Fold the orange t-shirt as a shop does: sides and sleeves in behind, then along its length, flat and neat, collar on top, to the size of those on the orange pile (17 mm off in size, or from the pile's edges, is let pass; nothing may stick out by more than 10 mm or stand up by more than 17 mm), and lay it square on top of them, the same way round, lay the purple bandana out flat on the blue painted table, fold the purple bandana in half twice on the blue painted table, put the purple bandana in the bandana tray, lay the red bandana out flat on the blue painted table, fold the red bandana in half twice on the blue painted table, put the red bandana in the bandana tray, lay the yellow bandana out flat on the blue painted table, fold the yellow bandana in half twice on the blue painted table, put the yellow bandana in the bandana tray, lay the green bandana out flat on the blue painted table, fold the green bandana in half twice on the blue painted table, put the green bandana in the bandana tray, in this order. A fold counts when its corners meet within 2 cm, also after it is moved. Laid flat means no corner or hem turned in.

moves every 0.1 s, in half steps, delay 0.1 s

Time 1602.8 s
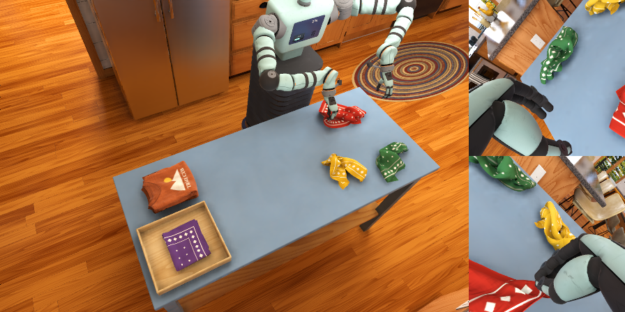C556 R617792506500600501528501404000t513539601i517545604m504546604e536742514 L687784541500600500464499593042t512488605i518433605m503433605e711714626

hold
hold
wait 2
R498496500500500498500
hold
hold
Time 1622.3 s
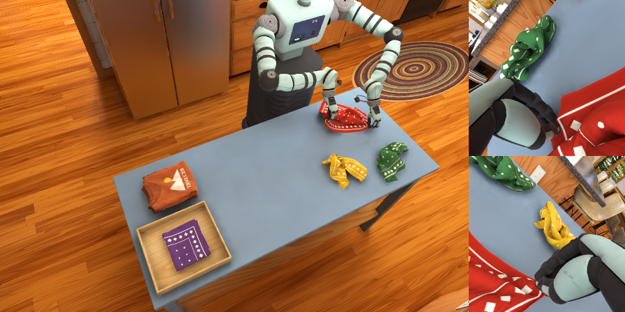C556 R617792506500600501528501404000t513539601i517545604m504546604e536742514 L679816514501600499459501591000t513463602i517454604m503454603e698738596

L498480502
L497478504i499509496
L495474507t501489495
L493472507
L493470509
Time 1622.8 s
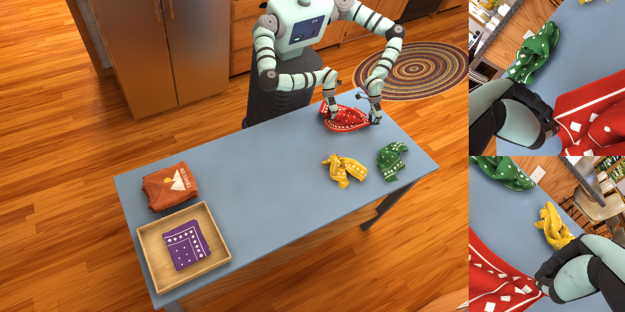C556 R617792506500600501528501404000t513539601i517545604m504546604e536742514 L678810515501600499459501591000t513462601i517454604m503455603e699735597

L491468509
L491470509
L493474507
L495480505
L495486505
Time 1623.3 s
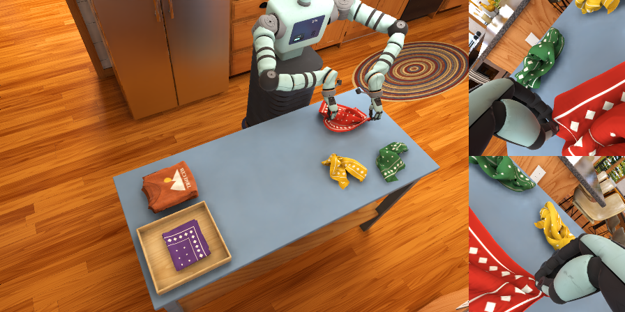C556 R617792506500600501528501404000t513539601i517545604m504546604e536742514 L676803517501600499459501591000t513462601i516454604m503455603e701730599

hold
hold
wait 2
R496494502 L499492504
R496488502 L497486504500498500500
R494482503 L493478507
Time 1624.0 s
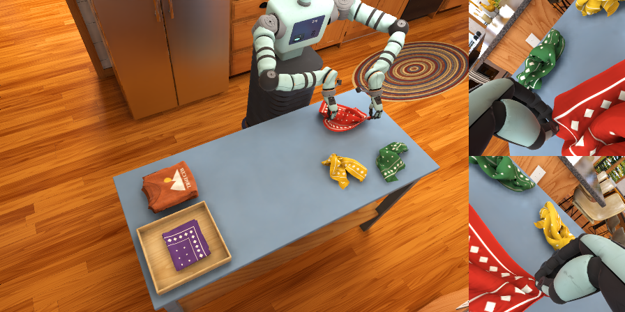C556 R616792506500600501528501404000t513539601i517545604m504546604e536742514 L676802517501600499458501591000t513462601i516454604m503455603e701729599

R490476503 L491470511502496500500
R488468503 L490464513e500474500
R486464502 L486458516500496500500e500470502
R484460504 L486452518500494500500
R484458504498502502500 L486450520500492500500
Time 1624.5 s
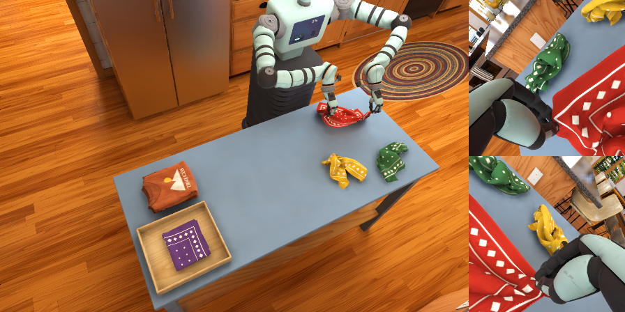C556 R614784507501600501528500404000t513539601i517545604m504546604e534738513 L673793520501600499455501589000t513462601i516454604m503455603e702723600

R484456504 L484448520502492500500
R484454504 L484444518502494500500
R484454504 L482444518500494500500
R484454504 L484446520500494500500
R487456506 L486450520502494500500
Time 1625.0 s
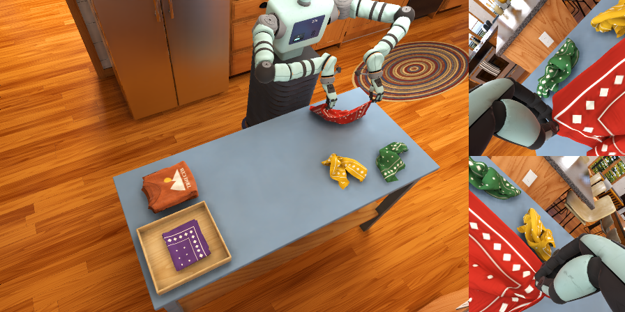C556 R610773507500600500528500404000t513539601i517545604m504546604e530729513 L669779525501600500449501586000t513462601i516454604m503455603e702714602

R487458508 L486452520
R487460508 L486452520500496500500
R487458508498502500500 L484450520498496498500
R487454510 L484448520496498499500
R487452512496500500500 L484446520496498499500
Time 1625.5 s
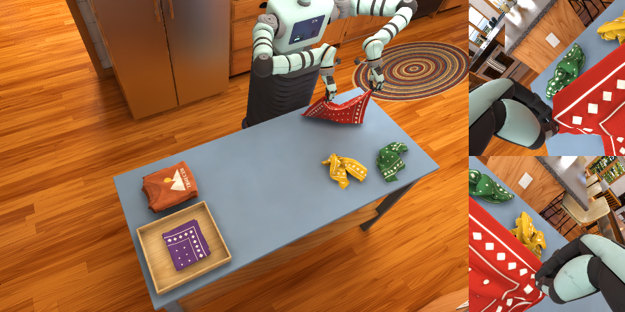C556 R606762509500600499527499404000t513539601i517545604m504546604e527721513 L666766530501600499446502584000t513462601i516454604m503455603e701705605

R486450514496500499500 L483444522496496497500
R486450514496502499500 L483442524496496497500
R486448514494502499500 L483442524498498496500
R486448514 L483442522498498496500
R486448514496502499500e493472509 L483442522496498497500
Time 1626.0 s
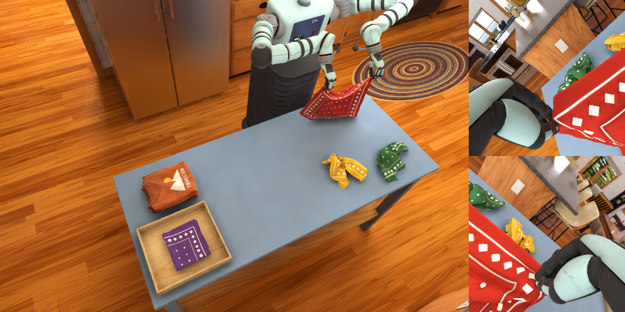C556 R603748512501600494526494404000t513539601i517545604m504546604e525710515 L661751536504600495444507583000t513462601i516454604m503455603e700696609

R486450514494502499500 L485444522496498497500e488462518
R486452514494502499500 L485448522498498498500
R488454514494502499500 L485448522498496498500
R488460514 L486454520496498499500
R489464511496500500500 L488460518498498498500
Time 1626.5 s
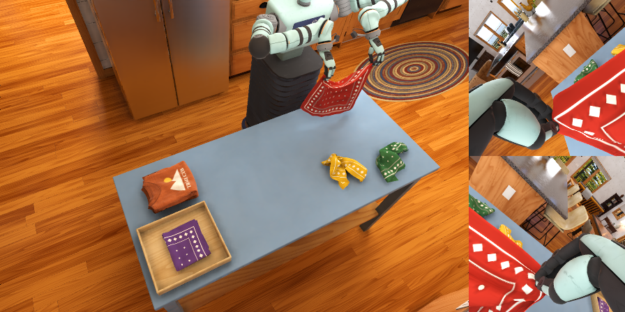C556 R599737515502599490524489404000t513539601i517545604m504546604e522701518 L658738541506599492442511581000t513462601i516454604m503455603e697686614

R493468509496500499500 L490466515498498498500
R493474509 L493472511
R495482507498502500500 L495478507500500498500
R497488504 L495486507
R499492504 L497492504
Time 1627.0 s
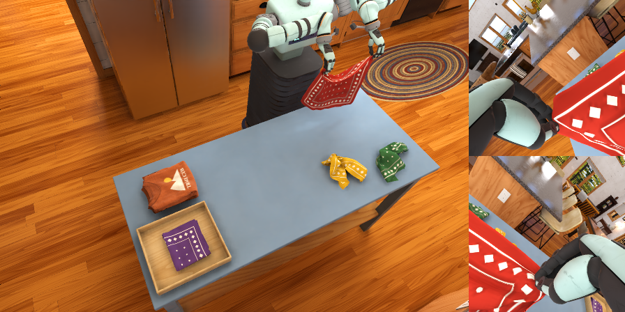C556 R597729517503599487524486404000t513539601i517545604m504546604e520696520 L655729544508599490442513580000t513462601i516454604m503455603e695681617

hold
hold
L500498502
hold
hold
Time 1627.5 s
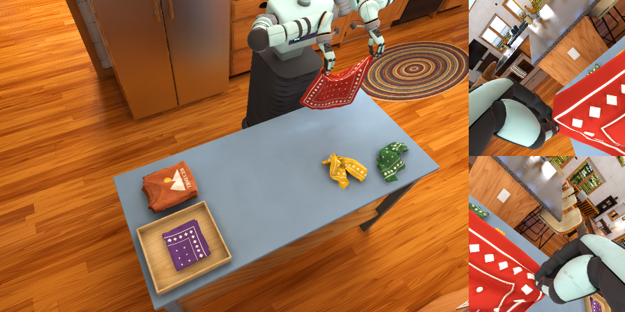C556 R597729517503599487524486404000t513539601i517545604m504546604e520695520 L655729545508599490442513580000t513462601i516454604m503455603e695681617

hold
L500498504
hold
hold
hold
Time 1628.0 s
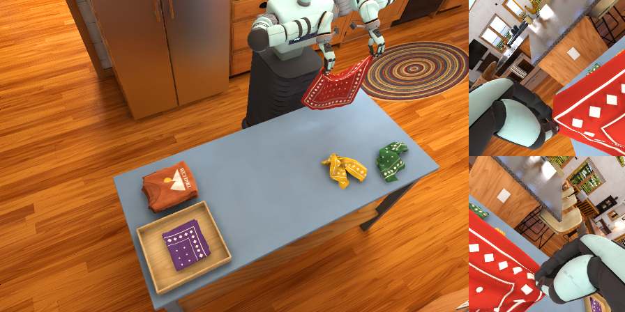C556 R597729517503599487524486404000t513539601i517545604m504546604e520695520 L656729545508599490442513580000t513462601i516454604m503455603e695681617

hold
hold
hold
hold
B500499500
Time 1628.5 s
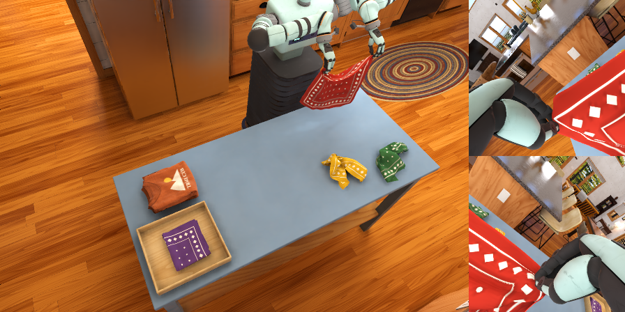C556 R597729517503599487524486404000t513539601i517545604m504546604e520695520 L656729545508599490442513580000t513462601i516454604m503455603e695681617

B500494500
B500485500
B501476500
R485498496500500498500 B501468499
B501461499
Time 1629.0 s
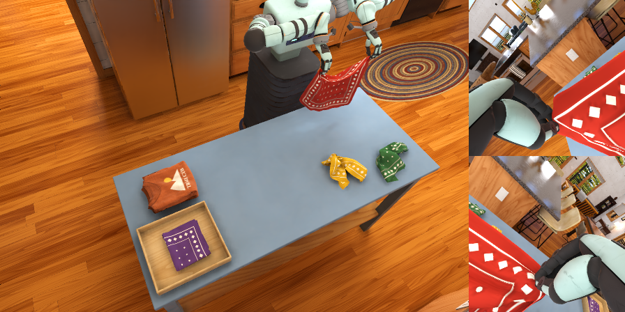C556 R592729514502599486524486404000t513539601i517545604m504546604e515695518 L650729542508599489442513580000t513462601i516454604m503455603e689681614

B501454499
B501448499
B501442499
B501438499
B501435499
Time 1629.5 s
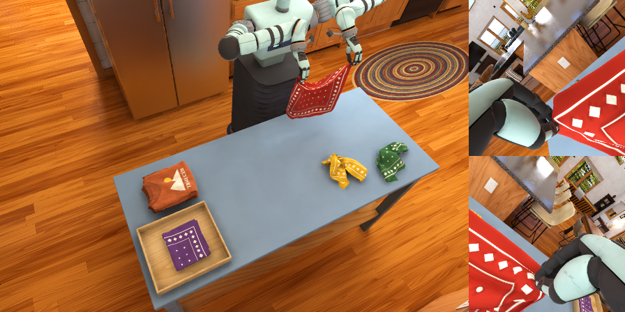C556 R565729500503599486523486404000t513539601i517545604m504546604e491695505 L624729528508599490442513581000t513462601i516454604m503455603e666681602

B501433499
B502432499
R498498502 B502432499
B501433499
B501435499
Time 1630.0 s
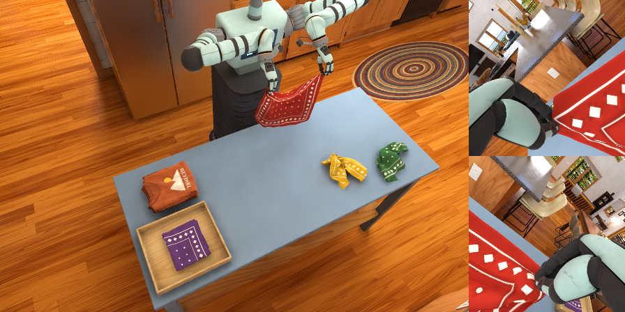C556 R531729482503599486523486404000t513539601i517545604m504546604e458695488 L590729510508599490443513581000t513462601i516454604m503455603e633681584

B501438499
L500496504498500500500 B501443499
L502498504 B501448499
B501454499
B501461499
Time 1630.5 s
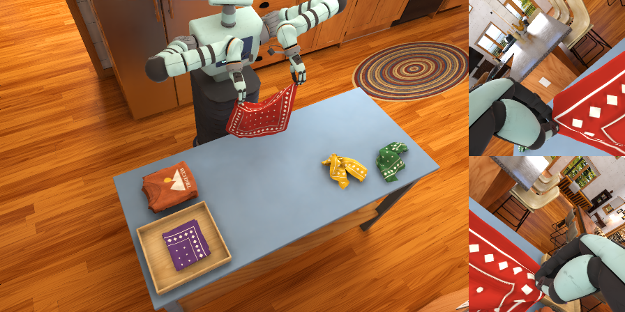C556 R502729467503599486522486404000t513539601i517545604m504546604e428695473 L560729495508599489443514581000t513462601i516454604m503455603e603681569

B501469499
B500477500
B500485500
hold
hold
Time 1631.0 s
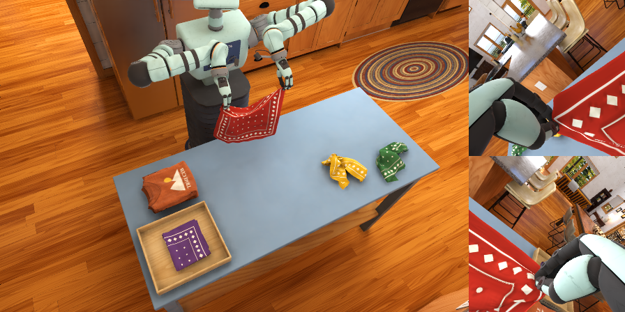C556 R489729461503599486522486403000t513539601i517545604m504546604e414695466 L548729488508599489443514581000t513462601i516454604m503455603e590681561

hold
hold
hold
hold
hold
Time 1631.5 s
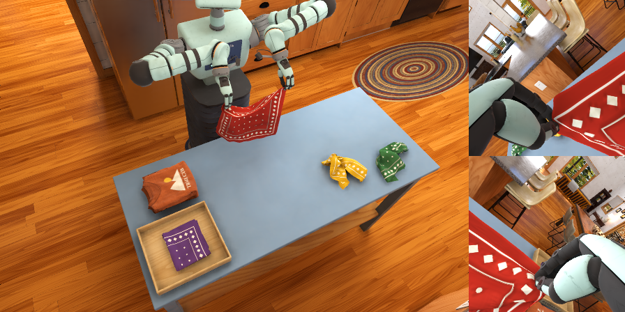C556 R491729462503599486522486403000t513539601i517545604m504546604e413695466 L549729489508599489443514581000t513462601i516454604m503455603e589681561

hold
hold
hold
hold
hold
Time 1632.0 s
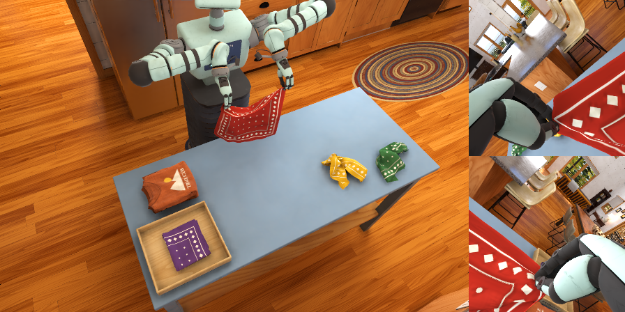C556 R490729462503599486522486403000t513539601i517545604m504546604e413695466 L549729489508599489443514581000t513462601i516454604m503455603e589681561

hold
hold
hold
hold
hold
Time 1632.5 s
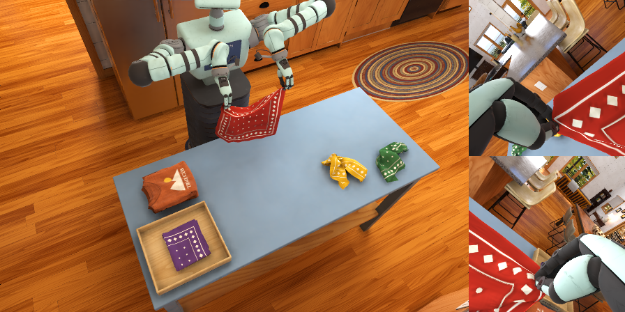C556 R490729461503599486522486403000t513539601i517545604m504546604e413695466 L549729489508599489443514581000t513462601i516454604m503455603e589681561

hold
hold
R497502506 L497500506
R493508511 L496502513
R490516515502500500500 L495504521
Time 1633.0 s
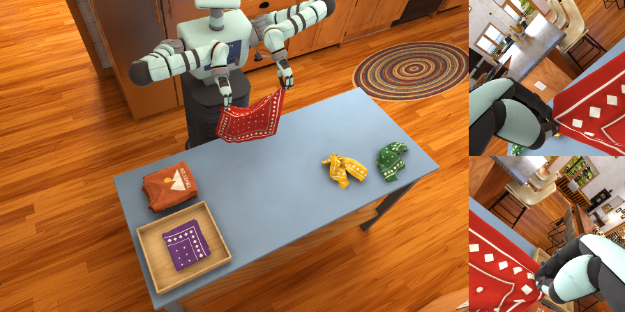C556 R490730462503599486522486404000t513539601i517545604m504546604e413695466 L549729489508599489443514581000t513462601i516454604m503455603e589681561

R487524522 L493508527502498502500
R485528524502498502500 L492510531
R483532524504498501500 L490512531502500502500
R485534524 L490514530502500502500
R487532522502500500500 L491514527502498502500
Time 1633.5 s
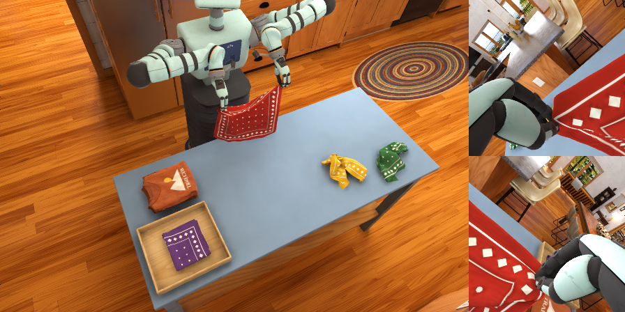C556 R486738468502599489523488403000t513539601i517545604m504546604e411696466 L547733496507599490442512581000t513462601i516454604m503455603e590680564

R490530517 L493514523
R494526513502498500500 L496514515502500502500
R497520506 L499514506i500510496
R500516500 L500512500
R501512496 L501512496
